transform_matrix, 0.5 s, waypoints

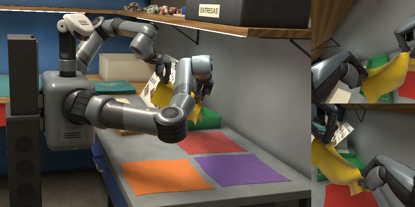R 571 -40 184, -1 30 -95, 72 67 20, 0, tips 16 35 124, 24 50 125, 6 49 125, -14 43 57. L 473 89 236, 23 16 -96, -82 -50 -27, 0, tips 14 -45 119, 23 -47 123, 6 -59 121, -14 -43 56. Base. Camera -149 -1466 549, 34 91 -24, 94 -34 5
right matrix: -0.697 0.717 -0.006 0.571 0.684 0.667 0.297 -0.040 0.217 0.203 -0.955 0.184; gripper: 0.000; thumb: 0.016 0.035 0.124; index: 0.024 0.050 0.125; middle: 0.006 0.049 0.125; ring: -0.014 0.043 0.057
left matrix: 0.525 -0.820 0.226 0.473 -0.851 -0.501 0.156 0.089 -0.015 -0.275 -0.961 0.236; gripper: 0.000; thumb: 0.014 -0.045 0.119; index: 0.023 -0.047 0.123; middle: 0.006 -0.059 0.121; ring: -0.014 -0.043 0.056
base: 0.000 0.000 0.000

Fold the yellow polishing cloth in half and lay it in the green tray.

right matrix: -0.713 0.677 0.182 0.603 0.701 0.681 0.212 -0.003 0.020 0.279 -0.960 0.193; thumb: 0.022 0.071 0.108; index: 0.022 0.031 0.116; middle: 0.006 0.032 0.114; ring: -0.013 0.043 0.056
left matrix: 0.575 -0.779 0.250 0.484 -0.815 -0.571 0.094 0.116 0.070 -0.258 -0.964 0.212; thumb: 0.020 -0.061 0.111; index: 0.023 -0.031 0.116; middle: 0.006 -0.055 0.119; ring: -0.013 -0.043 0.056
